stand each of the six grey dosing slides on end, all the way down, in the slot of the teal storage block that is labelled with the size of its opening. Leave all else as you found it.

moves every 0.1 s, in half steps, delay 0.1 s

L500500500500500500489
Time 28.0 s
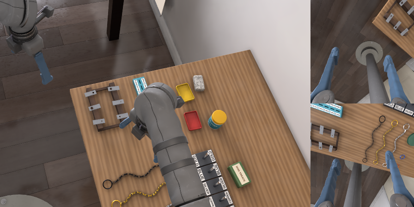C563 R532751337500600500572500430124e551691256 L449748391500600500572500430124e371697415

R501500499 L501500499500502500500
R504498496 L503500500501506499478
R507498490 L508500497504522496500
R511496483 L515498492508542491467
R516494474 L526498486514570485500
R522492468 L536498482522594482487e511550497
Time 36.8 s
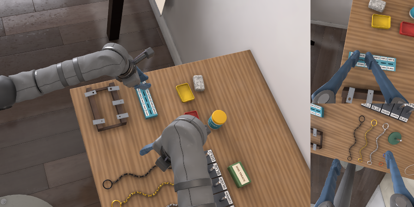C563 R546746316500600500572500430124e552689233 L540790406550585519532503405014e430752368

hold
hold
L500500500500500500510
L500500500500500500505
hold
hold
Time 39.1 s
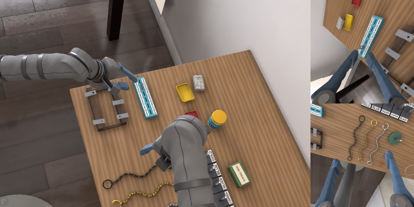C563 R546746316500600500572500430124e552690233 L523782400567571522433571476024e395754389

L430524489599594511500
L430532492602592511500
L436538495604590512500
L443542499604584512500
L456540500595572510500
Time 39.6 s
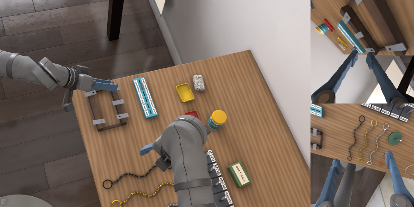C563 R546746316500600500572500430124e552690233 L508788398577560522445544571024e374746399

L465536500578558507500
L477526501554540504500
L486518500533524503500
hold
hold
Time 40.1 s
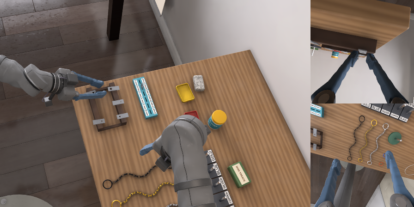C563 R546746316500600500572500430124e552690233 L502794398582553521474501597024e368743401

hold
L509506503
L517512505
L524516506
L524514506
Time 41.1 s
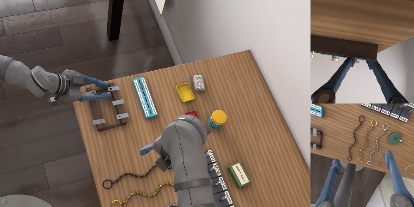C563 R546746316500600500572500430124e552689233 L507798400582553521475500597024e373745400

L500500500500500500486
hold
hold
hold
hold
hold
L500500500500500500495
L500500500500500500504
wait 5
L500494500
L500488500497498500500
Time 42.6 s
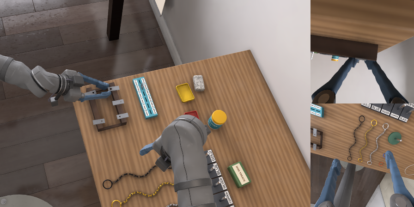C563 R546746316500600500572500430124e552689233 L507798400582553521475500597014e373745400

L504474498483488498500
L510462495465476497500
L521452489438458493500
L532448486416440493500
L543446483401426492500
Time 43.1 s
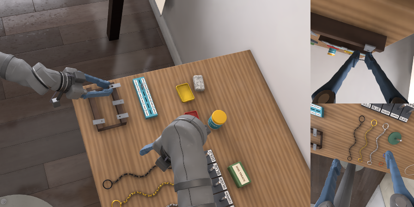C563 R546746316500600500572500430124e552689233 L509791399580556521459524588014e376745399

L553446481395418492500
L560454483394412491500
L566466485394408491500
L567478487396404491500
L568486489401400492500e614536426
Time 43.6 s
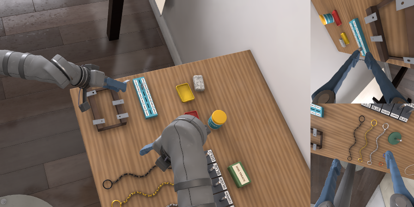C563 R546746316500600500572500430124e552689233 L521781395571568520430571508014e396753390

L568490492404396492500
L566494494406394492500
L565494498411390493500
L561496499413390493500
L554500501421392494500
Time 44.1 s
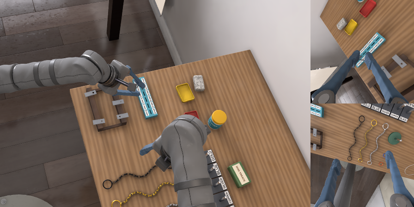C563 R546746316500600500572500430124e552689233 L536779394560578518467545417014e421755373

L542506501428398495500
L531514502445414498500
L521522504460436498500
L511530502479462499500
L506532503
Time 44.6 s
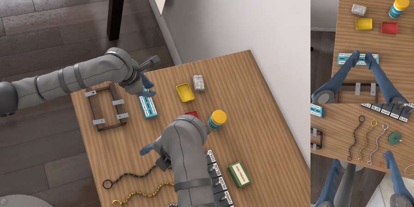C563 R546746316500600500572500430124e552689233 L544782394550585516528501404014e434751363

L501526501
L500520500
hold
L500504500499500499500
hold
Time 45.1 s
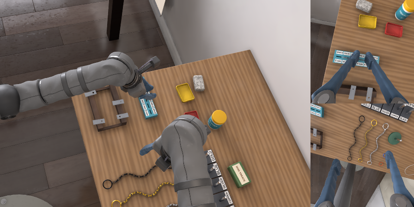C563 R546746316500600500572500430124e552689233 L544786394550585517533500405014e434752362

L500500500
hold
hold
L500502500
L499506499
L497508500
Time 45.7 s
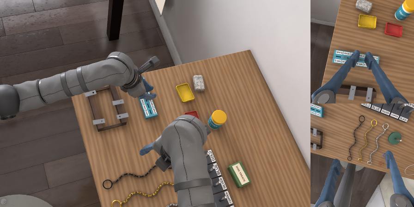C563 R546746316500600500572500430124e552689233 L544787394550585516533499406014e433752362

L499508501
L500506500
L500506500
L500506500
L500508500
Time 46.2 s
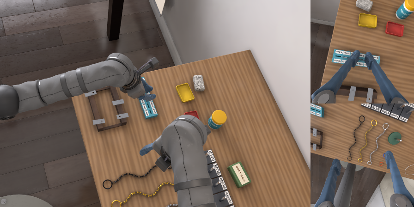C563 R546746316500600500572500430124e552689233 L544788394551585516533499406014e433753362

L500512500
L500510500
L500512500
L500512500
hold
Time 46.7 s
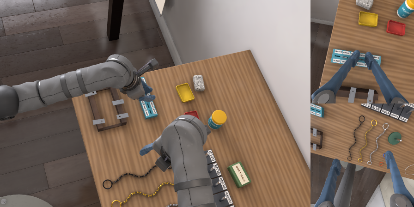C563 R546746316500600500572500430124e552689233 L544790394550585516533499405014e433753362

L500504500
hold
hold
L500500500500500500510
L500500500500500500505
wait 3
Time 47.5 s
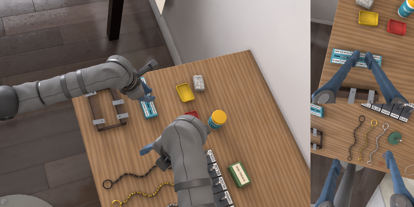C563 R546746316500600500572500430124e552689233 L544791394550585516533499405024e432754362

hold
L500496500
L500490500
L500478500503504500500
L499468499508512500500
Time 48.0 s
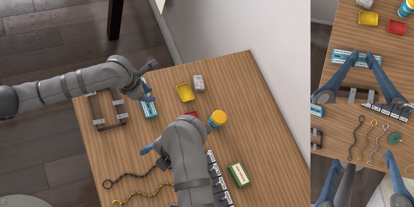C563 R546746316500600500572500430124e552689233 L544790394551585516533499405020e433753362

L494460495520530499500
L486456489537554502500
L474464487554576504504
L463476481568594506500
L451492479578602507500
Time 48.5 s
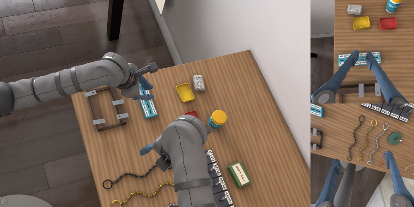C563 R546746316500600500572500430124e552690233 L541782393556581518499523403020e425756368

L443500476585606509500
L437506477589606510500
L434508477592604510500
L431512480595602513500
L432514482598598512500
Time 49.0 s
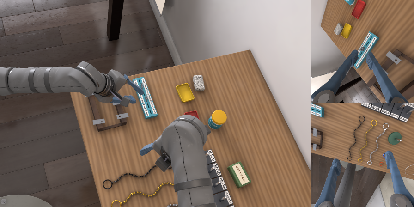C563 R546746316500600500572500430124e552690233 L528782388566572522437569463024e403757383

L432520485601596512500
L432528488602592514500
L435536491605590514500
L442542495607586515500
L450542497601578512500
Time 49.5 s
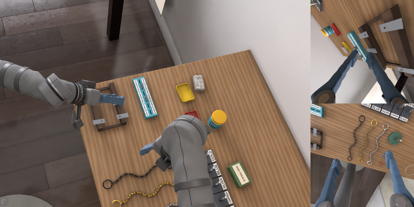C563 R546746316500600500572500430124e552690233 L514787385576561524440550562024e384750396

L460540498588564511500
L472530498567548508500
L483522498544530506500
L492512500524516503500
hold
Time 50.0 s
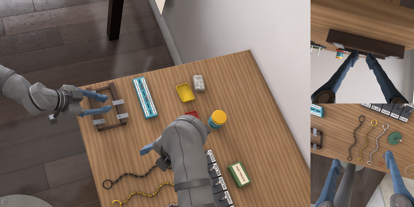C563 R546746316500600500572500430124e552689233 L507794384581553524470502595024e377745399

hold
hold
L509506503
L517512505
L524514506
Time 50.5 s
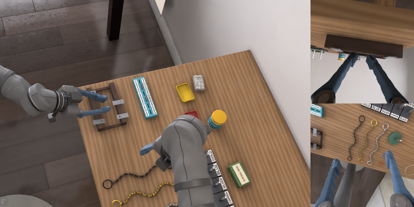C563 R546746316500600500572500430124e552689233 L507795385581553524472499596024e378745399

L523514508
L519512506
L513510504
L507506501497500500500
hold
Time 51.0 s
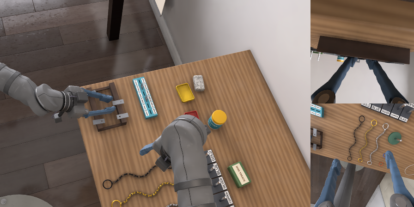C563 R546746316500600500572500430124e552689233 L511798386581553524472499596024e382746398

hold
L500500500500500500486
hold
hold
hold
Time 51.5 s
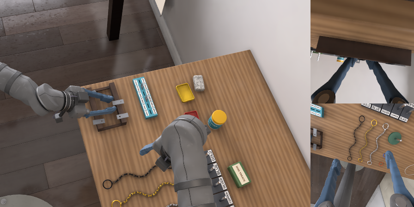C563 R546746316500600500572500430124e552689233 L512798386581553524472500596015e382746399

hold
hold
L500500500500500500495
L500500500500500500504
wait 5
L500494500
L500486500497498500500
L503472500483488498500
L508462500465476497500
L517452502439458492500
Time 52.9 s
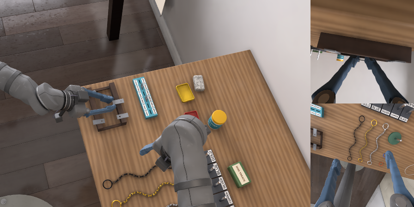C563 R546746316500600500572500430124e552689233 L512795386581554524468506595014e382746399

L526448502416442490500
L536446506402426488500
L544448509396418488500
L551454515396412488500
L554464518396410488500
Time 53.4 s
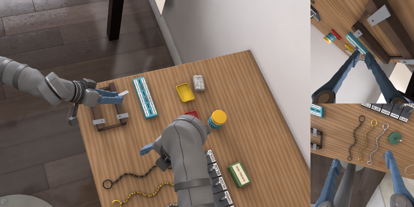C563 R546746316500600500572500430124e552689233 L519784387574563523435560547014e392751393

L556476522399406488500
L556486522401402489500
L555492527403398489500
L555494527406396489500
L553496531411392490500
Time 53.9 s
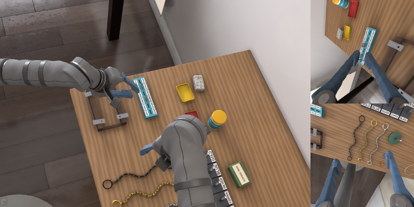C563 R546746316500600500572500430124e552689233 L531779393564574520444563447014e411756380

L550496531415392491500
L543500530421392494500
L535504524429398494500
L526514519445416495500
L516524515462438497500
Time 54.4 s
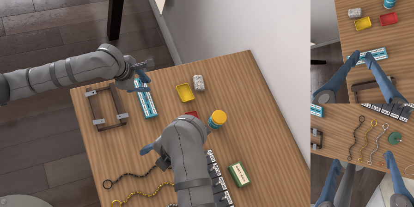C563 R546746316500600500572500430124e552689233 L541779398553583517511513402014e430751368

L509530511480464498500
L504532504490484499500
L500526503
L500518500
hold
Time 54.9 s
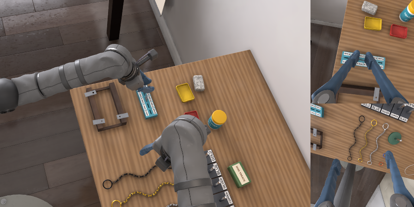C563 R546746316500600500572500430124e552689233 L542785400550585517532500405014e432751366

L500504500
hold
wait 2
L500502500
L499504501
L499506501
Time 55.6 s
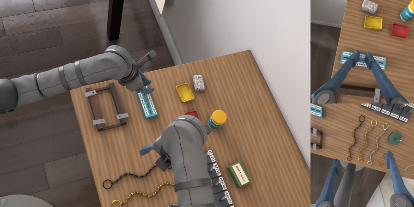C563 R546746316500600500572500430124e552689233 L542786400550585517532500405014e432751366

L499508501
L500508500
L500508500
L500508500
L500508500
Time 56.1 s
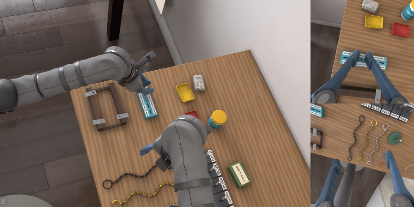C563 R546746316500600500572500430124e552689233 L542788400550585517532500405014e431752366

L500508500
hold
hold
L500500500
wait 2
L500500500500500500510
L500500500500500500505
hold
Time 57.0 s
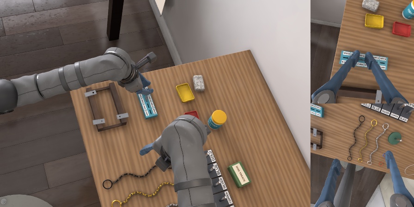C563 R546746316500600500572500430124e552689233 L542789400550585517532500405014e431752366

hold
hold
hold
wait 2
L500496500
L500492500
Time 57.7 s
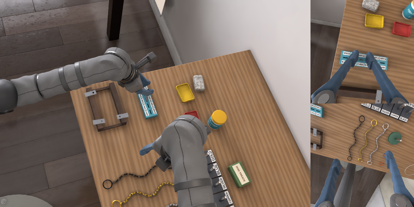C563 R546746316500600500572500430124e552689233 L542789400550585517532500405020e431752366

L499482499503504500500
L496474499508512500500
L487468496520528502500
L477466492535550503500
L459472486553574505504
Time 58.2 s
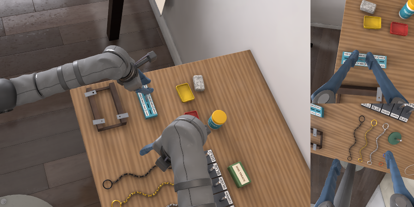C563 R546746316500600500572500430124e552690233 L541784400552584518522507403020e429753368

L440482482568590506500
L424492478578600510500
L410502476585602511500
L400506475588602514500
L395510475590600516500
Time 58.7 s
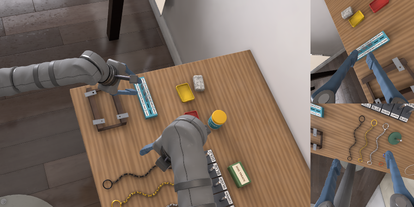C563 R546746316500600500572500430124e552690233 L526781396561576524458556428024e404759380

L395512478593598518500
L393514482595596518500
L392520484598592518500
L392528486600588519500
L398536489603584522500
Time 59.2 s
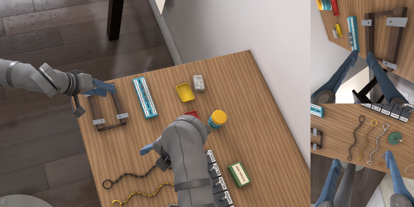C563 R546746316500600500572500430124e552690233 L503784392570565528429567521024e374753394

L405540493605582522500
L419542495598574521500
L436538498587562518500
L455530499566546515500
L473522499543528510500
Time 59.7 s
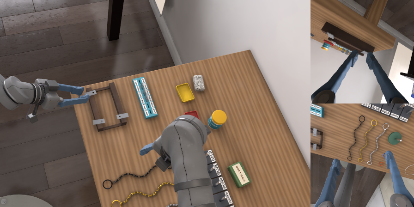C563 R546746316500600500572500430124e552690233 L485792390578555532454514588024e356744398

L486514500521514506500
hold
hold
hold
L509504505
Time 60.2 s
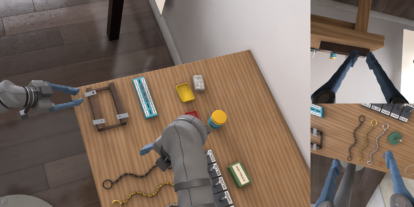C563 R546746316500600500572500430124e552689233 L482795390578553532462500593024e355743398

L517510508
L524514509
L523516508
L517512508
L511510505
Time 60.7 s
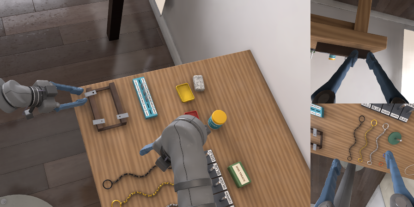C563 R546746316500600500572500430124e552689233 L486797392578553532462500593024e358744398

L507504501
L503502500
hold
L500500500501500499486
hold
hold
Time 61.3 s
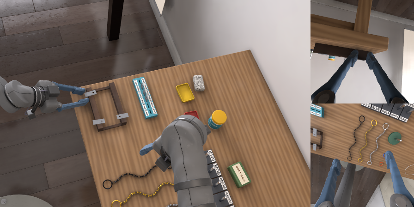C563 R546746316500600500572500430124e552689233 L487798392579553532462500593024e359745398

hold
hold
hold
L500500500500500500495
L500500500500500500504
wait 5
L500494500
L500488500494498500500
L507474498481490496500
L517462494466478493500
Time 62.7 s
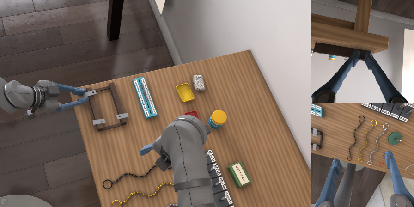C563 R546746316500600500572500430124e552689233 L487796392579553532462501592014e359744398

L534452488442460489500
L550448484422444484500
L572446479406432480500
L586448476399422479500
L600454476399416479500
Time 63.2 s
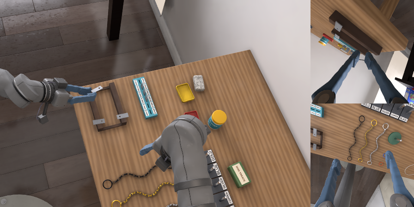C563 R546746316500600500572500430124e552689233 L497786389574561530436548560014e372752394

L605464475400412481500
L608476478402410482500
L608486481405406482500
L608490484407402482500
L607494485410400484500
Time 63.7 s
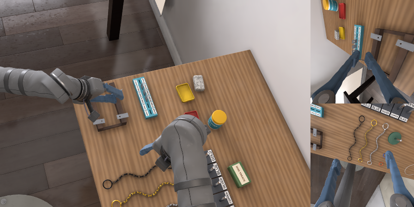C563 R546746316500600500572500430124e552689233 L520780385564572525436569465014e404762376

L604494488415396486500
L600496490417394486500
L589500493423396488500
L573506495433402489500
L554514498447420492500e569458458
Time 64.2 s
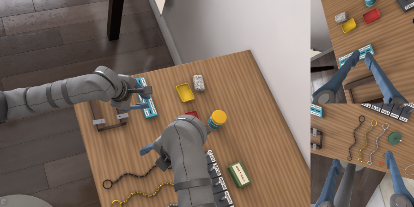C563 R546746316500600500572500430124e552689233 L542779382553582521497526404014e433757355

L537524499464440494500e538466492
L519530504480464498500e513482509
L509530505491482497500
L503526503
L500518503
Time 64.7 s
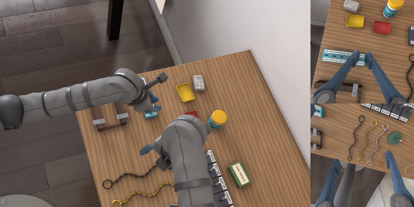C563 R546746316500600500572500430124e552689233 L548784382548585521532505405014e437753354

hold
hold
L500502500
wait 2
L500502500
L500504500
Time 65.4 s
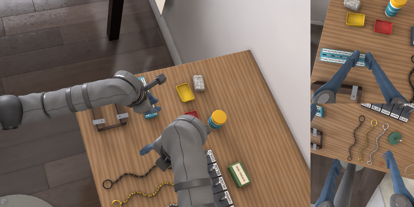C563 R546746316500600500572500430124e552689233 L548786382549585521532505405014e437753354

L500506500499500499500
L499508501
L499508501
L500506500
L500506500
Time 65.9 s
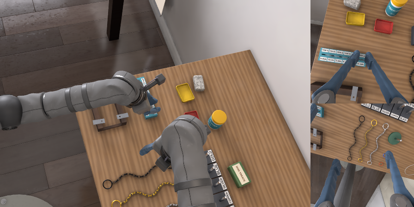C563 R546746316500600500572500430124e552689233 L548788382549585520532504405014e436754355

L500506500
L500508500
L500510500
L500512500
L500512500
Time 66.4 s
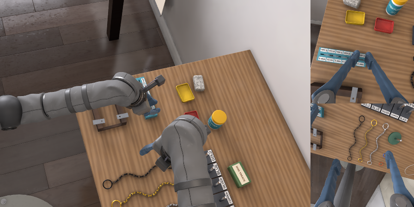C563 R546746316500600500572500430124e552689233 L548790382549585520532504405014e436754355

L500510500
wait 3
L500500500500500500510
L500500500500500500505
hold
hold
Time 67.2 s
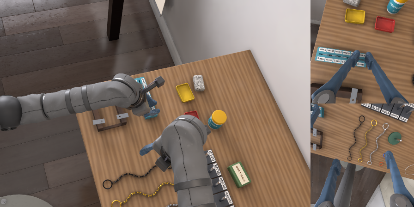C563 R546746316500600500572500430124e552689233 L548791382549585520532504405014e436754354

hold
hold
hold
L500494500
L500484500501502501500
L499472499504508501500
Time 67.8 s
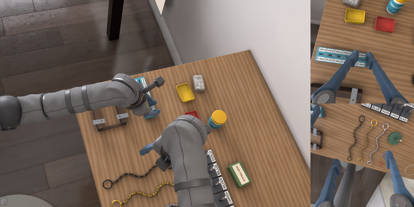C563 R546746316500600500572500430124e552689233 L548791382549585520532504405020e436754354

L494462497511520502500
L483458492527542503500
L470458485543566504504
L451470476560588507500
L435484472571600509500
